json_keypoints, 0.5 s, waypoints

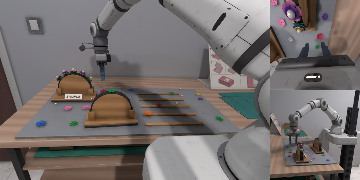R 643 354 105, -3 -4 -100, 99 11 -3, 43. Base. Camera -102 277 367, 91 -12 -41, -10 -99 5
{"arm": {"points": [645.6, 358.8, 225.3, 611.2, 350.9, 106.3, 673.9, 357.6, 104.5]}, "base": [0.0, 0.0, 0.000]}

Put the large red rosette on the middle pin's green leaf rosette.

{"arm": {"points": [667.8, 358.5, 164.1, 636.2, 353.6, 44.2, 698.7, 361.6, 44.0]}}
